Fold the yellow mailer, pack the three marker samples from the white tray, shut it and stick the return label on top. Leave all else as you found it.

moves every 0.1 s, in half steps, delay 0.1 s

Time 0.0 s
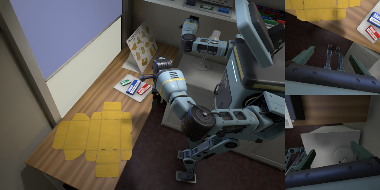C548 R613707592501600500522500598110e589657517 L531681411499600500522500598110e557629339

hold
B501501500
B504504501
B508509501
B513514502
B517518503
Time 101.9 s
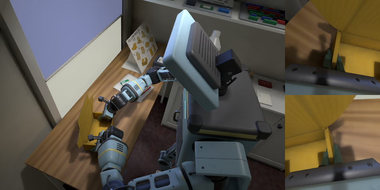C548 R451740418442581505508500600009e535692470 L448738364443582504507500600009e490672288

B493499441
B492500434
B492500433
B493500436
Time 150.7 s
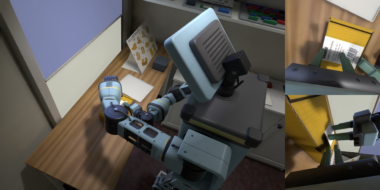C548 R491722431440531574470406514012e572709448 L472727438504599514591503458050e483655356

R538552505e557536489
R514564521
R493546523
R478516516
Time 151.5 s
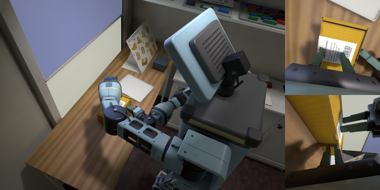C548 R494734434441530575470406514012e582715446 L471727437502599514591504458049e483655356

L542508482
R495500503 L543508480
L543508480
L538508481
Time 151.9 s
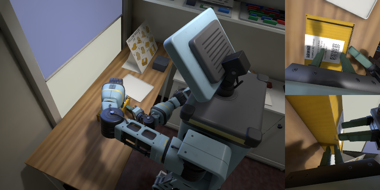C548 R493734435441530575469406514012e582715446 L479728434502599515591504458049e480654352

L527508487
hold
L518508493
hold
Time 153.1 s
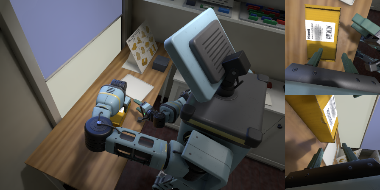C548 R509725438441531574470406515060e594719448 L483711411503599514591504458060e471641332

R555468570 L501492476
R534480544500500500500
hold
R500500500
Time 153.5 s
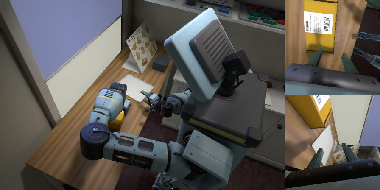C548 R518719450440531574470406515060e606715460 L484709406503599514590503458060e469639323

hold
hold
hold
R500502500
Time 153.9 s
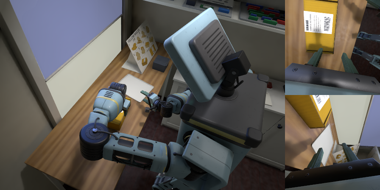C548 R518719449441531574470406514060e606715460 L484709405503599514590503458060e469639323

R500504498
hold
hold
hold
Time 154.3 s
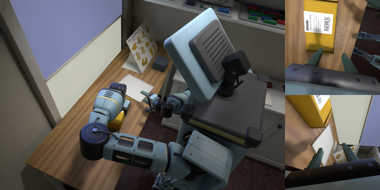C548 R518720449441530574470406514060e606715460 L484709405503599514590503458060e469639323

hold
hold
hold
hold
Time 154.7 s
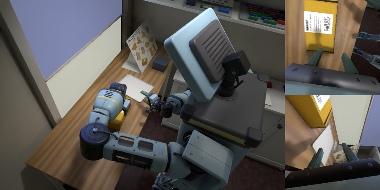C548 R518720449441531574470406514060e606715460 L484709405503599514590503458060e469639323

hold
hold
hold
hold
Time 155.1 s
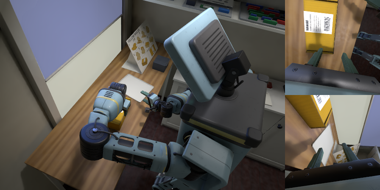C548 R518720449441531574470406514060e606715460 L484709405503599514590503458060e469639323

done
